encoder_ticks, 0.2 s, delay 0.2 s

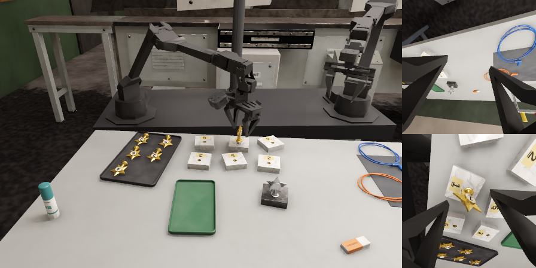R joints 54 36 62 -1 82 115, 368 -49 73, 1 -1 -100, 88 48 0, 66. L joints 37 -23 125 -1 57 2, 303 287 158, 30 -21 -93, 58 81 0, 66. Camera 1206 -180 526, -87 0 -49, 1 100 0
2663,2457,2753,2041,2982,3360,66,2473,1781,3473,2040,2692,2073,66

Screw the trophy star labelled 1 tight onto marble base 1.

2663,2457,2751,2041,2982,2842,66,2473,1781,3473,2040,2692,2073,66
